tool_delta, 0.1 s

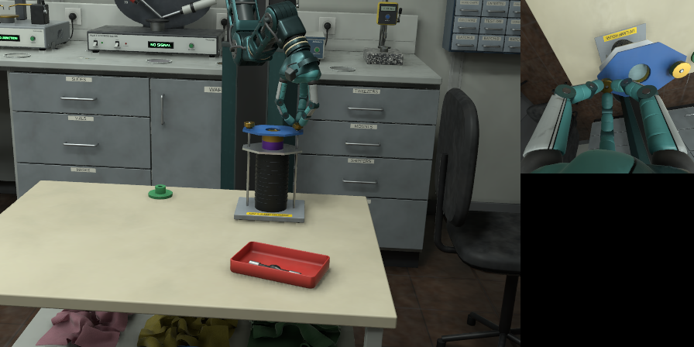R 101 358 1595, 0 100 1, -67 -1 74, 14, tips 0 -15 153, 13 8 153, -13 7 152. Base. Camera 602, 1 30 95, 100 -3 0

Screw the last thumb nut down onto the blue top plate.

R501499496500501452501t500500499i500500500m499500501 B500500500
